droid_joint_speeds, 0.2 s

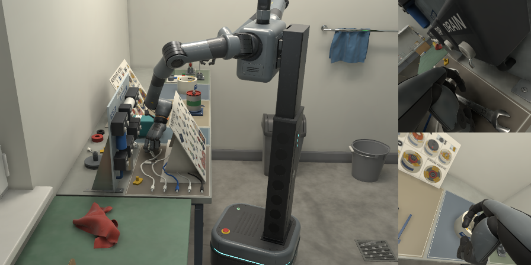R joints 18 116 -54 127 45 -20 66, 479 -420 222, 0 0 -100, 100 0 0, 7, tips 17 30 108, 25 63 109, 6 44 75, -13 40 67. L joints 76 58 -123 86 -113 70 -24, 441 391 13, 1 7 -100, 11 -99 -7, 20, tips 17 -21 108, 26 -72 109, 6 -44 75, -13 -40 66. Torso joints 755. Base. Camera -447 2035 949, 34 -85 -41, -93 -37 1

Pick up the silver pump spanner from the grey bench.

[0.00, 0.00, 0.00, 0.00, 0.00, 0.00, 0.00, 0.93, 0.000, 0.000, 0.000, 0.000, 0.000, 0.000, 0.000, 0.000, 0.000, 0.000, 0.000, 0.000, -0.05, -0.05, 0.00, -0.06, -0.03, -0.03, 0.07, 0.79, 0.000, 0.000, 0.000, 0.000, 0.000, 0.000, 0.000, 0.000, 0.000, 0.000, 0.000, 0.000, 0.000, 0.000, 0.000, 0.00]
